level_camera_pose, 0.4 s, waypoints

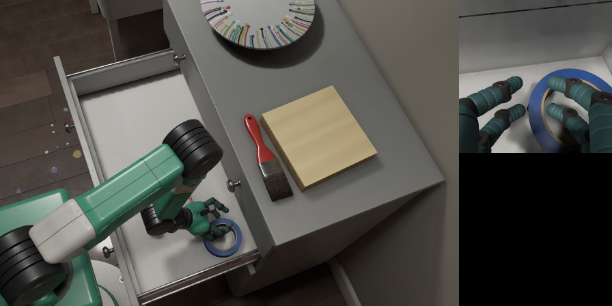R 123 1367 414, 73 65 20, 26 0 -97, 26, tips 19 -21 146, 18 21 145, -18 21 145, -18 -20 145. Camera 1964, 9 90 42, 99 -10 0
R531842354573565520526500403026t500500500i500500500m500500500r500500500

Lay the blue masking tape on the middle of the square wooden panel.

R531843354573566520526500403024t500504500i500496501m500497501r500505501
